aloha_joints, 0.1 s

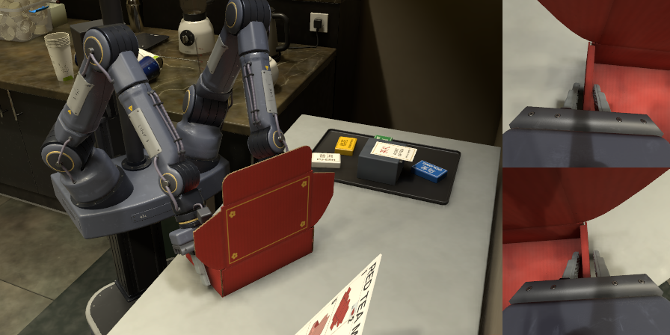R joints -48 48 -37 107 -11 11 30, 537 -73 24, 49 0 -87, 1 -100 0, 26. L joints -19 34 -14 114 -70 15 70, 521 166 24, 49 0 -87, 0 -100 0, 26. Torso joints 448. Base. Camera 1287 -464 796, -71 48 -51, 57 82 -3
[-0.334, 0.586, -0.253, 1.992, -1.219, 0.259, 1.214, 0.24, -0.832, 0.834, -0.652, 1.860, -0.187, 0.197, 0.523, 0.24, 0.448, 0.000, 0.000, 0.000]

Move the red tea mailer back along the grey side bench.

[-0.352, 0.590, -0.275, 1.995, -1.243, 0.245, 1.244, 0.24, -0.831, 0.837, -0.652, 1.860, -0.187, 0.191, 0.523, 0.24, 0.448, 0.000, 0.000, 0.000]
